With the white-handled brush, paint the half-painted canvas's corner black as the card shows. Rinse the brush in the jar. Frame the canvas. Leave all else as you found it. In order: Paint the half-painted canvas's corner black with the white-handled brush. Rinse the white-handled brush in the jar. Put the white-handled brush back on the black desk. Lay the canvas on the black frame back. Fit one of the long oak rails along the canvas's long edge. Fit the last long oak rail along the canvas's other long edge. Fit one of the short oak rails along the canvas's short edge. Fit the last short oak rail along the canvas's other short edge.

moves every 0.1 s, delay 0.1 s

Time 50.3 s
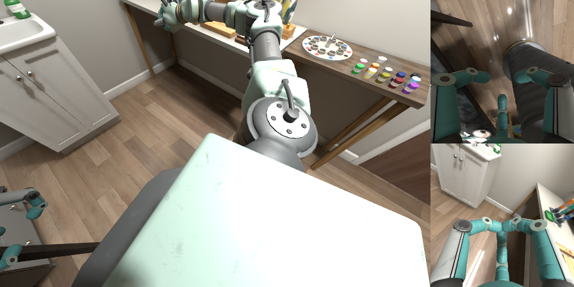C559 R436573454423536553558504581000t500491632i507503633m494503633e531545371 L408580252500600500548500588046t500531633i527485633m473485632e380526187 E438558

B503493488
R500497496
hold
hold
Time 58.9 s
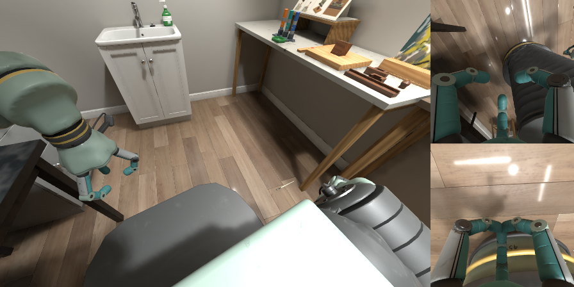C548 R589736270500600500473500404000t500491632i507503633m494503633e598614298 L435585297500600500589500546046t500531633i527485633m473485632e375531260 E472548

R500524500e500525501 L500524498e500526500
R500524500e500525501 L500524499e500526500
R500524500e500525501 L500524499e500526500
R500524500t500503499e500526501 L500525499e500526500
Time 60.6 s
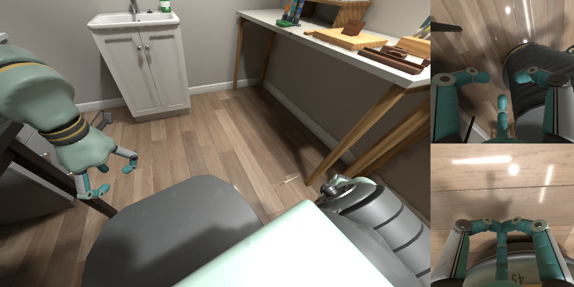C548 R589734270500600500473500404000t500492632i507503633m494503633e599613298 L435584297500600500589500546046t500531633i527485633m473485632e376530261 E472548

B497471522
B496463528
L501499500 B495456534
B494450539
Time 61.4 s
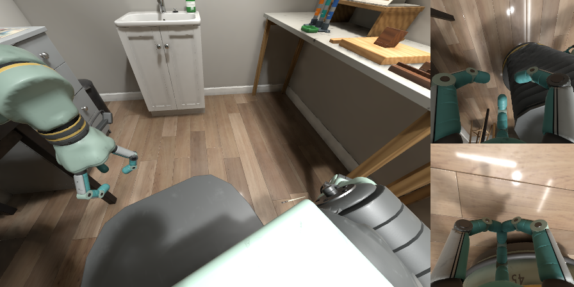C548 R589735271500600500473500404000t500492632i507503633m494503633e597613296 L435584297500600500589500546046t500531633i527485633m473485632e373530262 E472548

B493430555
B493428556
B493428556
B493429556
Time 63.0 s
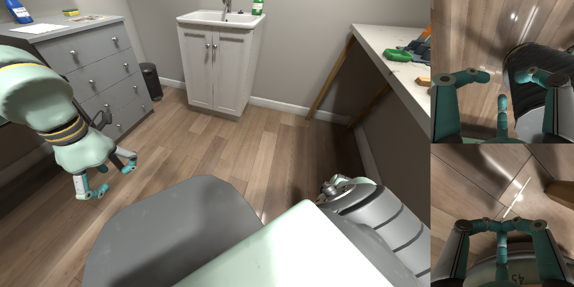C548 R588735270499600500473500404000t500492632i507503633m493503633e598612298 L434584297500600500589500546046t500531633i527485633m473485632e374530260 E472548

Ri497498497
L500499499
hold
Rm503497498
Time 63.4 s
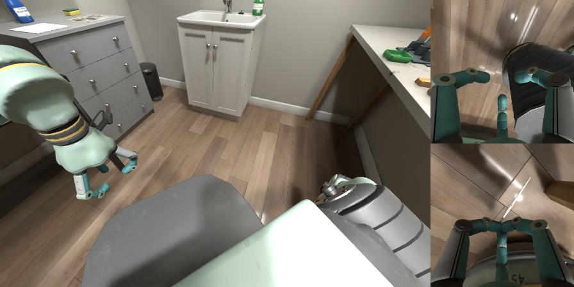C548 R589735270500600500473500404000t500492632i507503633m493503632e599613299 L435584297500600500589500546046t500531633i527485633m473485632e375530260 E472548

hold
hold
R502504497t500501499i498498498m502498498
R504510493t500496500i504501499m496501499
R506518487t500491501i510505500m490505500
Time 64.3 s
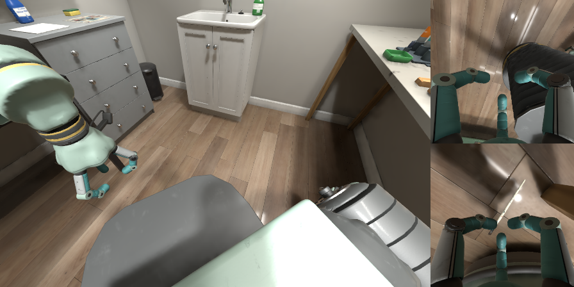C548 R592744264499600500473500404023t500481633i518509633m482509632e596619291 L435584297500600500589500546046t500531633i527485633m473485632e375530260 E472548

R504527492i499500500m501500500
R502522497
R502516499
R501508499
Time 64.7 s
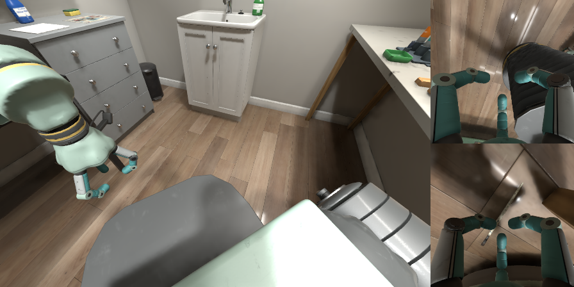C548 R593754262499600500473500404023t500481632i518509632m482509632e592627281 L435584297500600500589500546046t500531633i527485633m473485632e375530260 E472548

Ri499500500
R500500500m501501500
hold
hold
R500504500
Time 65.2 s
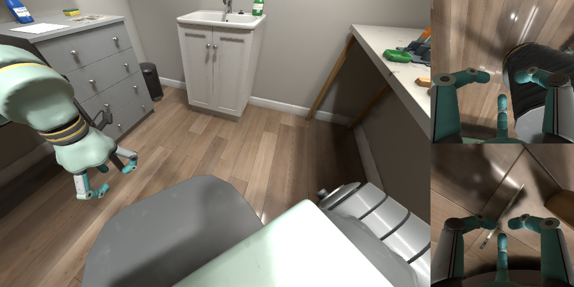C548 R593755262500600500473500404023t500481632i517509632m483510632e590628278 L435584297500600500589500546046t500531633i527485633m473485632e375530260 E472548

R500509499
R499514499
R500515500e480515479
R501515499e476516478
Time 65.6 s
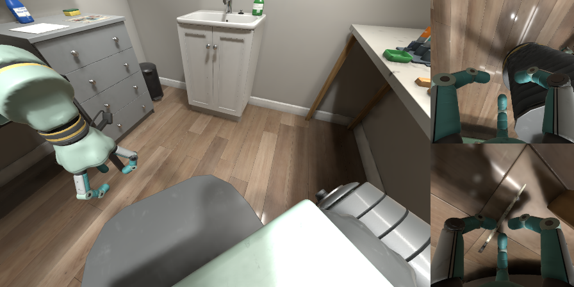C548 R593759261499600500473500404023t500481632i517509632m483510632e588631274 L435584297500600500589500546046t500531633i527485633m473485632e375530260 E472548

R501512499e475515480
R501508499500499499500
R500504500
hold
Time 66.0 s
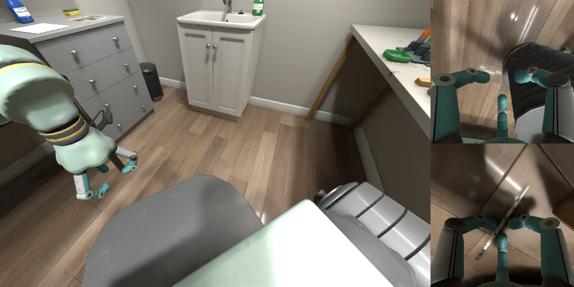C548 R593763261500600500474500403023t500481632i517509632m483510632e580636267 L435584297500600500589500546046t500531633i527485633m473485632e375530260 E472548

hold
hold
Rt500502500i498499500m501499500
Rt500505500i496498500m504498500
hold
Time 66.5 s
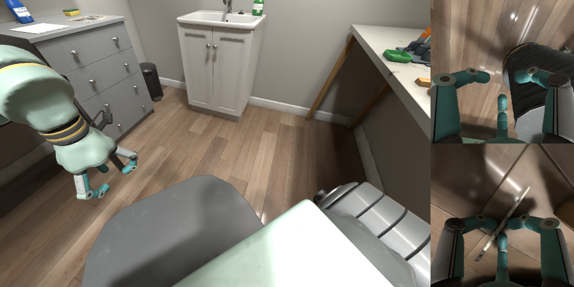C548 R593764261500600500474500403021t500482632i516509632m484510632e578636267 L435584297500600500589500546046t500531633i527485633m473485632e375530260 E472548

Rt500504500i496498500m504498500
Rt500504500i496498500m504497500
Ri496498500
Rt500501500i496498500m504497500
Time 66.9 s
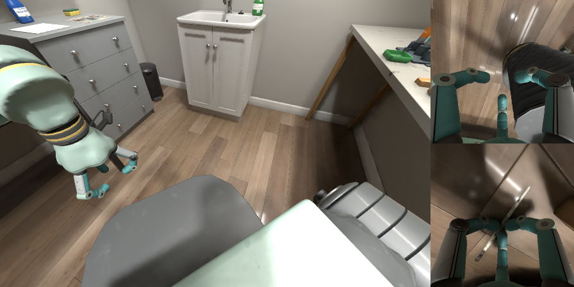C548 R593764261500600500474500403010t500487632i512507632m489507632e578636267 L435584297500600500589500546046t500531633i527485633m473485632e375530260 E472548

Rt500498500i496497500m504497500
Ri496497500m504497500
Ri496497500m504497500
Ri496497500m504497500
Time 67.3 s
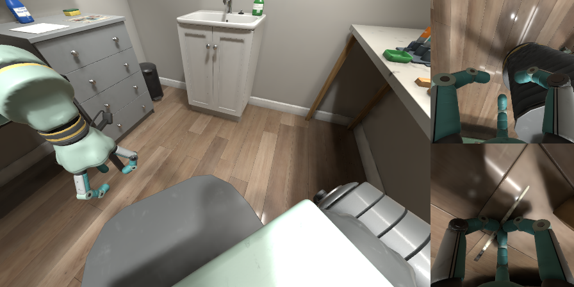C548 R593763261500600500474500403006t500485632i508505633m492505633e578636267 L435584297500600500589500546046t500531633i527485633m473485632e376530260 E472548

Ri498498500m502498500
Rt500503499i498498498m502499498
R500500501t500504498i496498496m504498496
hold
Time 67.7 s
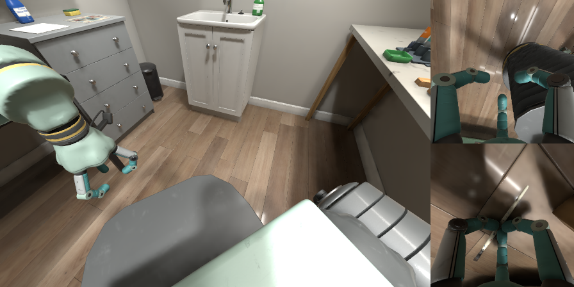C548 R593763261500600500474500403004t500485632i507504633m493504632e578636267 L435584297500600500589500546046t500531633i527485633m473485632e376530260 E472548

R501497499t500504498
R501494499
R501490500501501500500e525488508
R500487501e528485510
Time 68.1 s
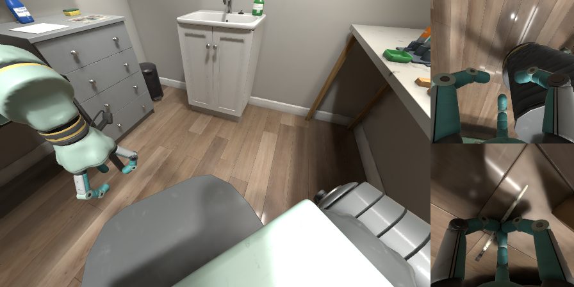C548 R593763261500600500474500403004t500486632i507504632m493505632e580635267 L435584297500600500589500546046t500531633i527485633m473485632e375530260 E472548

R498485502e526485514
R498484501500499500500
R499478501
R500470503
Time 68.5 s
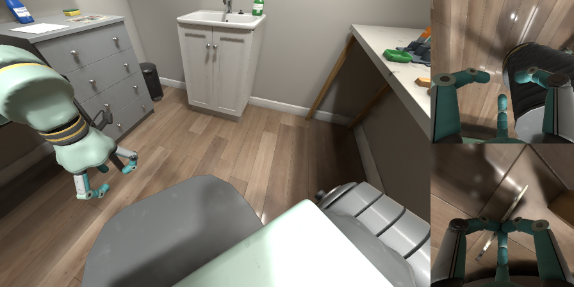C548 R593758261500600501473501404004t500487632i507504632m493505632e589630272 L435584297500600500589500546046t500531633i527485633m473485632e375530260 E472548

R499464507
R497463511
R495463514
R494465516
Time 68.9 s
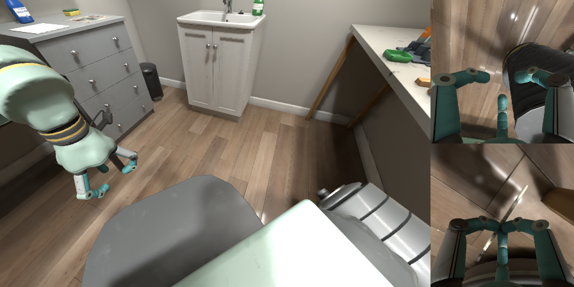C548 R592746264501600501474501404004t500487632i507504632m493505632e597622284 L435584297500600500589500546046t500531633i527485633m473485632e375530260 E472548

R495469514
R495476511
R497485507
R498493504
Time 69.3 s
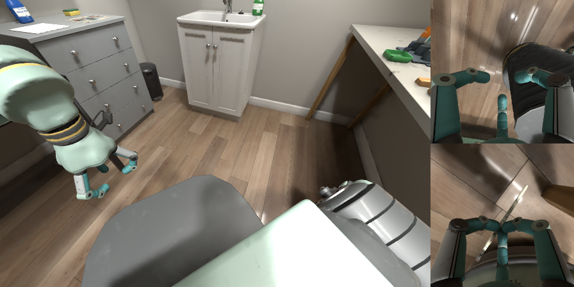C548 R591736269501600500474501404004t500487632i507504632m493505632e602613293 L435584297500600500589500546046t500531633i527485633m473485632e375530260 E472548

hold
hold
hold
B502504502
B505513507
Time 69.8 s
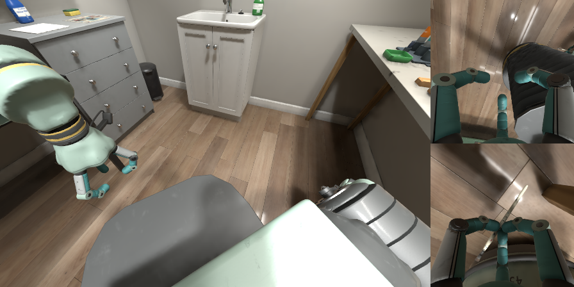C548 R590735270500600500474500404004t500487632i507504632m493505632e603612294 L435584297500600500589500546046t500531633i527485633m473485632e375530260 E472548

B509525513
B514536519
B517546523
B519553527
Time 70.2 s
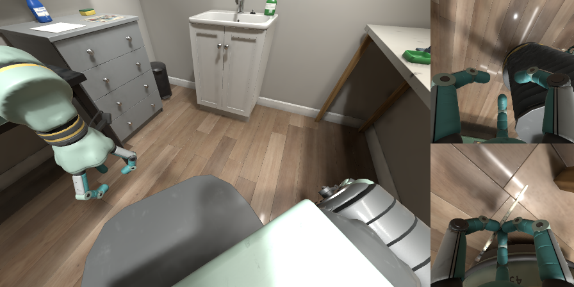C548 R590735270500600500474501404004t500487632i507504632m493505632e606611293 L434584297500600500589500546046t500531633i527485633m473485632e377530261 E472548

B521558530
B522562532
B523563533
B522562532
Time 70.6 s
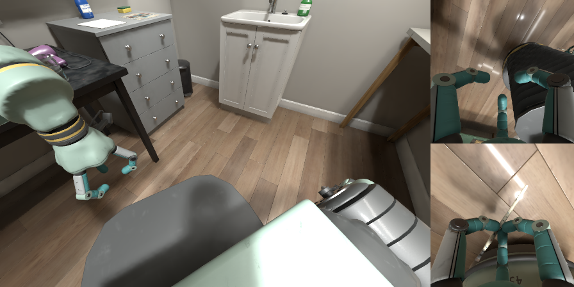C548 R590735269500600500474500404004t500487632i507504632m493505632e607612293 L435584297500600500589500546046t500531633i527485633m473485632e379530262 E472548

B521558531
B519553528
B517545524
B514536519
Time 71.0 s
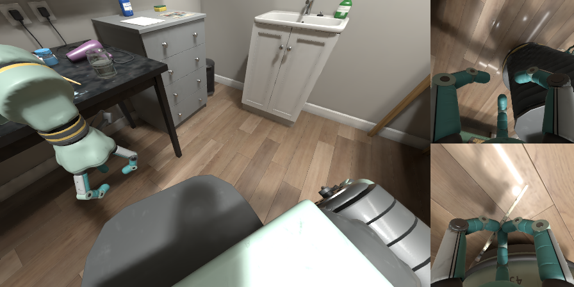C548 R591735270500600500474501404004t500487632i507504632m493505632e607612293 L435584297500600500589500546046t500531633i527485633m473485632e379530262 E472548

B510525513
B505514507
hold
hold
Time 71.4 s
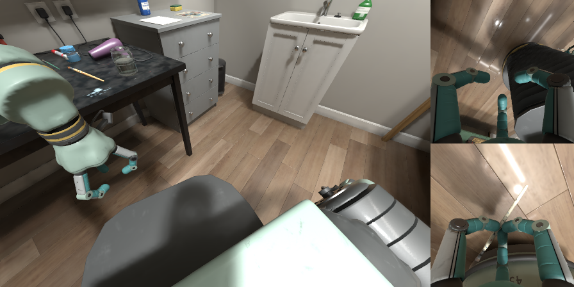C548 R591735270501600500474501404004t500487632i507504632m493505632e604612294 L435584297500600500589500546046t500531633i527485633m473485632e376530261 E472548

hold
hold
hold
hold
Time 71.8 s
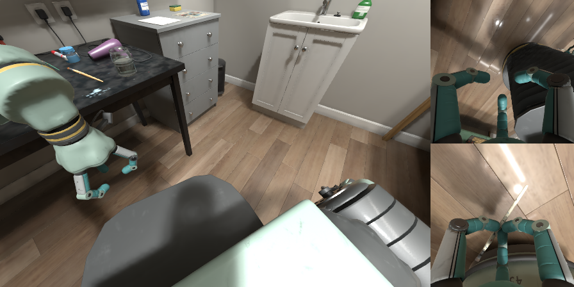C548 R590735270500600500474500404004t500487632i507504632m493505632e603612294 L435584297500600500589500546046t500531633i527485633m473485632e375530260 E472548

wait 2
R500497500 L500497499
R500492500e500494500 L500492499e500494500
R500486500e499487500 L500486499e500488500
R500480500e499481500 L500480499e500481500
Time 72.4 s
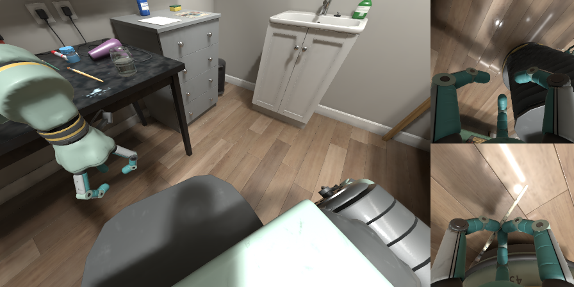C548 R590735270500600500474500404004t500487632i507504632m493505632e603611294 L435583297500600500589500546046t500531633i527485633m473485632e375529260 E472548

R500476499e500477500 L499476499e500477500
R500471499e502473502 L499471499e500473499
R500470500e502472502 L499470499e500473499
R500470500e502472502 L500470499e501473500
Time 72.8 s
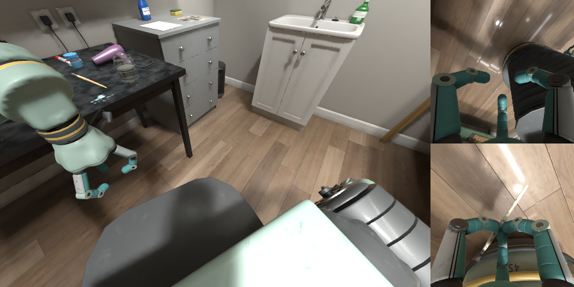C548 R590734270500600500474500404004t500487632i507504632m493505632e604611294 L435583297500600500589500546046t500531633i527485633m473485632e375529260 E472548

R500474500e500475501 L500474499e500476501
R500474500e500475501 L500474499e500476501
R500474500e500475501 L500474499e500476500
R500474500e500475500 L500475499e500476500
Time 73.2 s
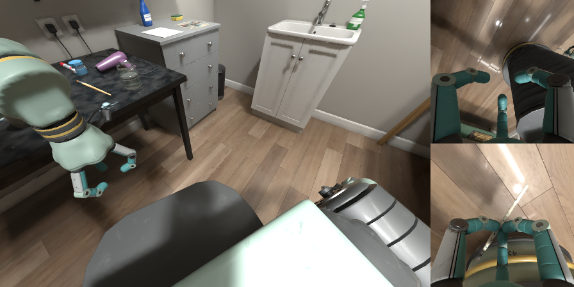C548 R590733270500600500474500404004t500487632i507504632m493505632e604610295 L435582297500600500589500546046t500531633i527485633m473485632e376528260 E472548

R500475500e499476500 L500476499e500476500
R500475499e499475500 L500475498e500476500
R500475499e499476500 L500475498e500476500
R500474500e500475501 L499473499e500476500
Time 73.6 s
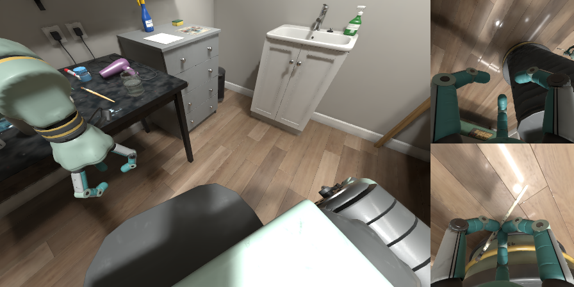C548 R590733270500600500474500404004t500487632i507504632m493505632e604610295 L435582297500600500589500546046t500531633i527485633m473485632e376528260 E472548

R500475500e500476500 L499475499e500476500
R500474500e500475501 L499474499e500476500
R500475499e499476500 L500476499e500477501
R500474499e499475500 L500474499e500476501
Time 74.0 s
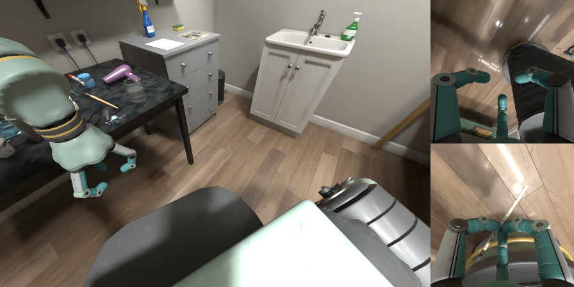C548 R590733270500600500474500404004t500487632i507504632m493505632e604610295 L435582297500600500589500546046t500531633i527485633m473485632e376528260 E472548

R500474500e499475500 L500474499e500475501
R500474500e499475500 L500474498e500474500
R500474500e499475500 L500474498e500475500
R499474499e499475500 L500474498e500475500
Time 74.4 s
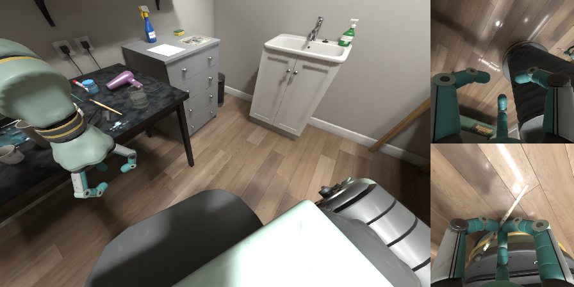C548 R590733270500600500474500404004t500487632i507504632m493505632e604610294 L435582297500600500589500546046t500531633i527485633m473485632e376529260 E472548

R500475499e499476500 L499475499e500476501
R500479499e497479499 L499479499e499479501
R500484500e497484499 L499485499e499485501
L500491499
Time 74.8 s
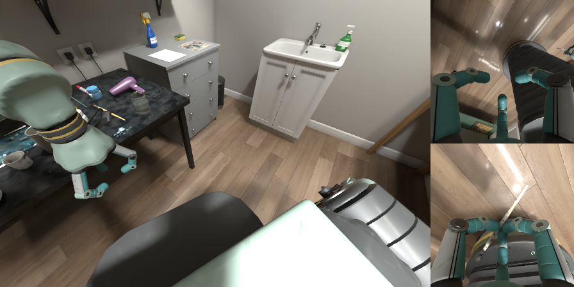C548 R590734270500600500474501404004t500487632i507504632m493505632e604611294 L435583297500600500589500546046t500531633i527485633m473485632e375529260 E472548

R499496499
R500498499
hold
hold
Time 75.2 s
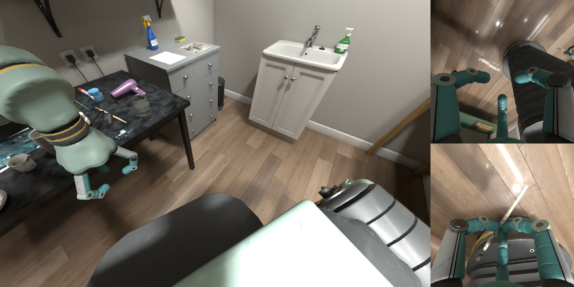C548 R590735270500600500474500404004t500487632i507504632m493505632e603612294 L435584297500600500589500546046t500531633i527485633m473485632e375530260 E472548

hold
R496498509501498501500
R491497521503495502500
R484496538505491504500
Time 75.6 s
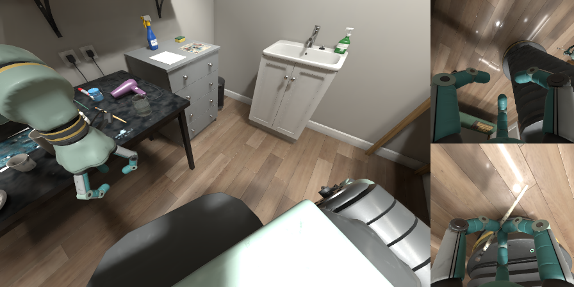C548 R590735271500600501475501403004t500487632i507504632m493505632e603611294 L435584297500600500589500546046t500531633i527485633m473485632e375530260 E472548

R480495549507489505500
R478495556508487505500
R478494557508487505500
R477492557508486505500
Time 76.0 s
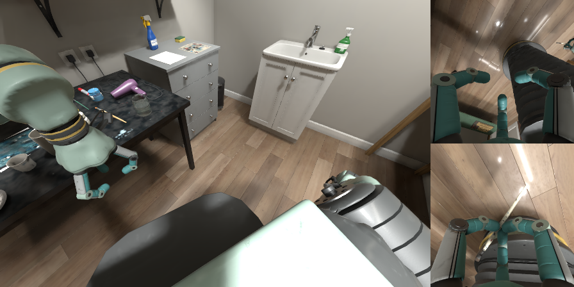C548 R584734286494600508486507401004t500487632i507504632m493505632e602609300 L435584297500600500589500546046t500531633i527485633m473485632e375530260 E472548

R477489557508486505500
R478487557509486505500
R479485557509486504500e492488521
R479483556509486504500
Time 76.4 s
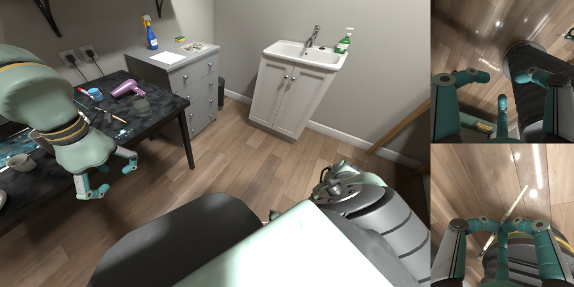C548 R574730310485597517505518402004t500487632i507504632m493505632e600606307 L435584297500600500589500546046t500531633i527485633m473485632e375530260 E472548

R478481556510486503500
R479479555510486503500
R480477554510486502500
R481475554510486502500
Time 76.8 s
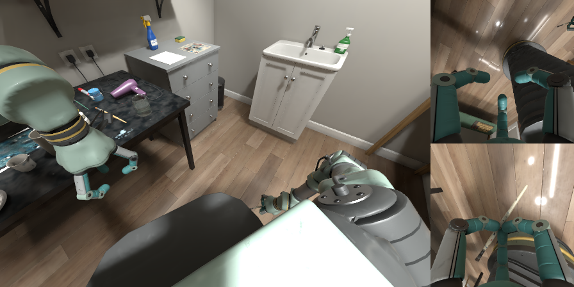C548 R567724330478594525521529407004t500487632i507504632m493505632e598601313 L435584297500600500589500546046t500531633i527485633m473485632e375530260 E472548

R481473554510486502500
R481471553511486502500
R481470552511486501500
R482468551511486500500
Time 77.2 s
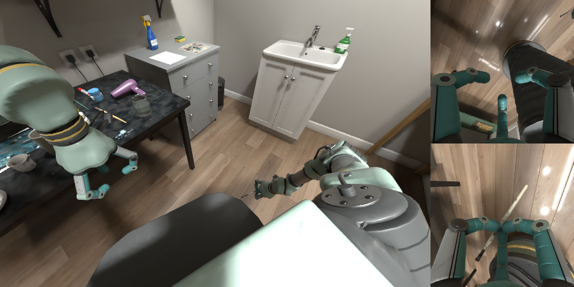C548 R560715349471590532536541416004t500487632i507504632m493505632e597596318 L435584297500600500589500546046t500531633i527485633m473485632e375530260 E472548

R484467549511486500500
R487471541510488500500
R490477531507491500500
R494486518504495500500
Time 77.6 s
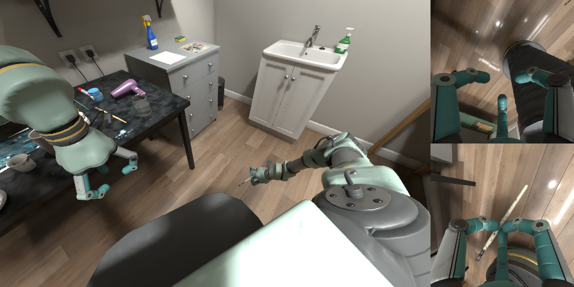C548 R555705366465586538549551429004t500487632i507504632m493505632e596590322 L435584297500600500589500546046t500531633i527485633m473485632e375530260 E472548

hold
hold
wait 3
R499498498
hold
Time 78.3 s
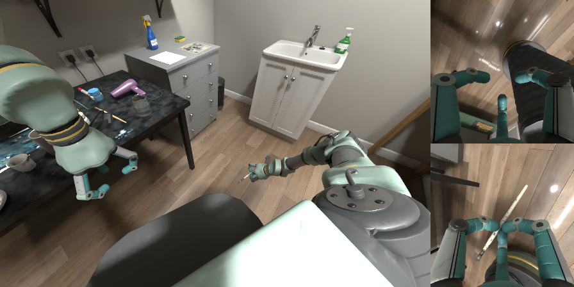C548 R554703370464585539551552431004t500487632i507504632m493505632e596589323 L435584297500600500589500546046t500531633i527485633m473485632e375530260 E472548

hold
hold
R497491507502497499500
R495483516505495499500
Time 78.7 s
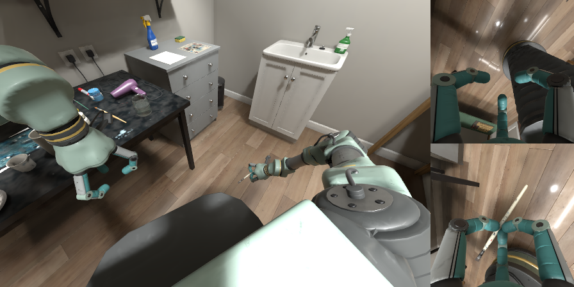C548 R553703369464585539551552432004t500487632i507504632m493505632e596589323 L435584297500600500589500546046t500531633i527485633m473485632e375530260 E472548

R492471530508491498500
R491464538510489498500
R490458543512487497500
R490456543512487497500
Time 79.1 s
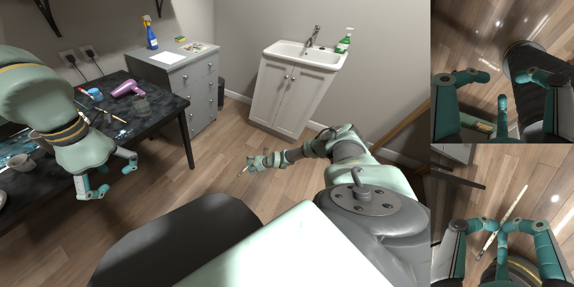C548 R551693380462582543559557443004t500487632i507504632m493505632e595585326 L435584297500600500589500546046t500531633i527485633m473485632e375530260 E472548

R490454542513487497500
R491453541513487497500
R493451539513488496500
R494449538513488495500
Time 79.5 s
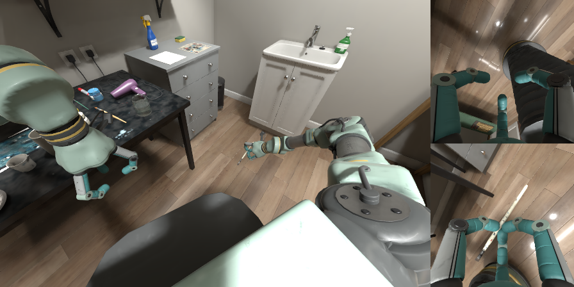C548 R547677396457577548569562463004t500487632i507504632m493505632e596579328 L435584297500600500589500546046t500531633i527485633m473485632e375530260 E472548

R494448536514488495500
R495447535514488495500
R496446533514488495500
R497445531514489494500
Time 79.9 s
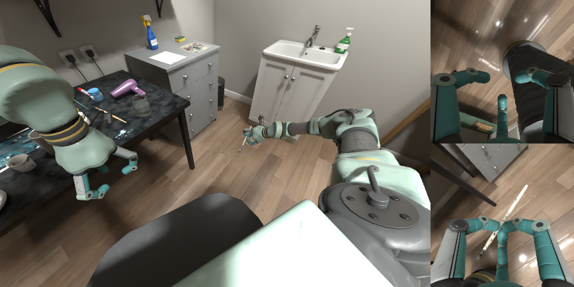C548 R546659409454571554577562484004t500487632i507504632m493505632e597573329 L435584297500600500589500546046t500531633i527485633m473485632e375530260 E472548

R498444529514489494500
R500443528514489493500
R501442526514489493500
R502441524514490493500
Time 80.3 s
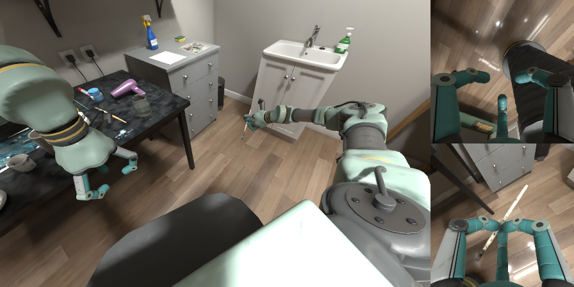C548 R545640421452565559583556505004t500487632i507504632m493505632e599568329 L435584297500600500589500546046t500531633i527485633m473485632e375530260 E472548

R503440522514490493500
R504440520515491493500
R505440518515491493500
R507439516515491492500
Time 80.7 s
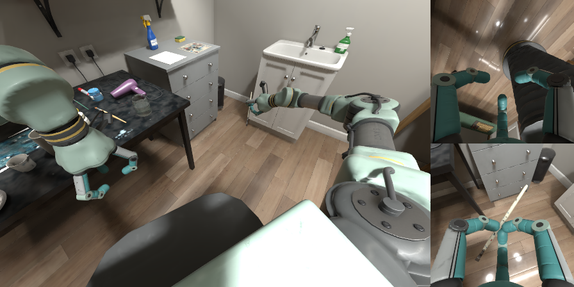C548 R547619429450558564585546525004t500487632i507504632m493505632e601563329 L435584297500600500589500546046t500531633i527485633m473485632e375530260 E472548

R509438514515491492500
R510438512515492492500
R510438509515492492500
R511438507515492491500
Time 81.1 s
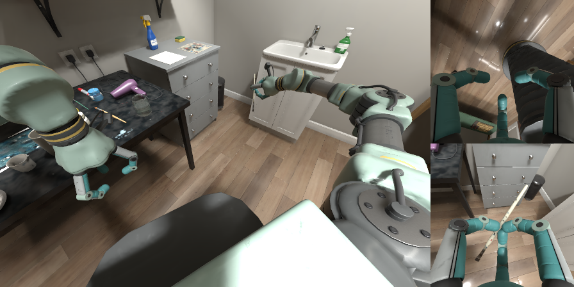C548 R550597435448551569586531541004t500487632i507504632m493505632e602558328 L435584297500600500589500546046t500531633i527485633m473485632e375530260 E472548

R514438505515493491500
R515440503515493491500
R513448502513494493500
R509460500510496495500
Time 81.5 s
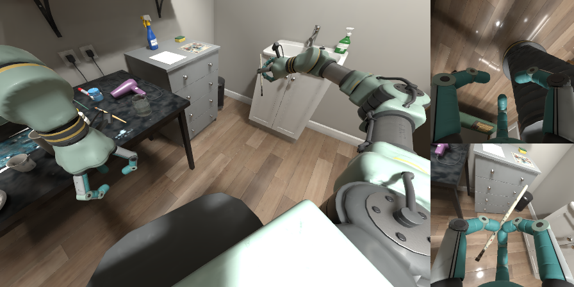C548 R555576437447544573584513553004t500487632i507504632m493505632e605553326 L435584297500600500589500546046t500531633i527485633m473485632e375530260 E472548

R505476499505498497500
R502488499
hold
hold
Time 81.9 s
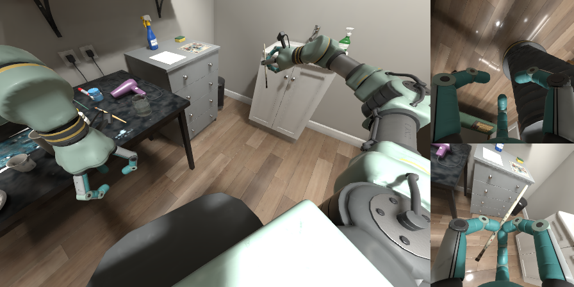C548 R557568438447542574583507556004t500487632i507504632m493505632e605551326 L435584297500600500589500546046t500531633i527485633m473485632e375530260 E472548

hold
hold
B502504501
B505510503
B510518504
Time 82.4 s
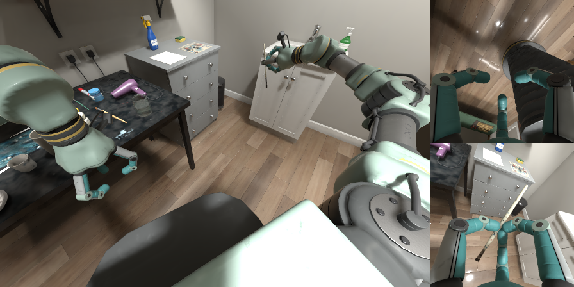C548 R556569438447542574583507556004t500487632i507504632m493505632e605551326 L435583297500600500589500546046t500531633i527485633m473485632e375530260 E472548

B514525506
B518533508
B521539509
B524545510
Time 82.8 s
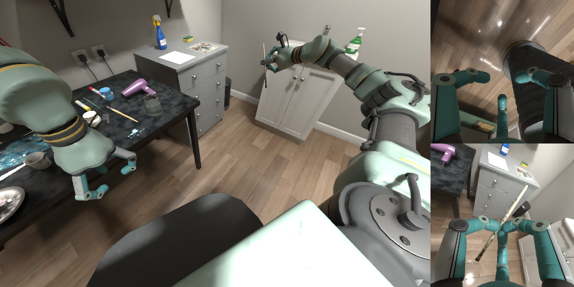C548 R556568438447542574583507556004t500487632i507504632m493505632e607551325 L434584297500600500589500546046t500531633i527485633m473485632e377530259 E472548

B526550512
B528554513
L499499498 B530557514
B532561515
